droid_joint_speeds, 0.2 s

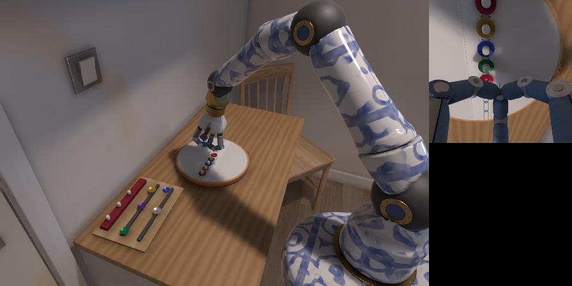R joints 21 40 0 93 1 36 -4, 577 -199 74, 18 -6 -98, 93 -31 19, 5, tips 0 -11 132, 9 5 131, -8 5 131. Torso joints 521. Base. Camera 204 462 626, 38 -72 -58, -88 -48 3

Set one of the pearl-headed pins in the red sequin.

[0.09, 0.41, -0.07, -0.63, 0.03, 0.79, 0.06, 1.00, 0.000, 0.000, 0.000, 0.000, 0.000, 0.000, 0.000, 0.000, 0.000, 0.000, 0.000, 0.000, 0.00]
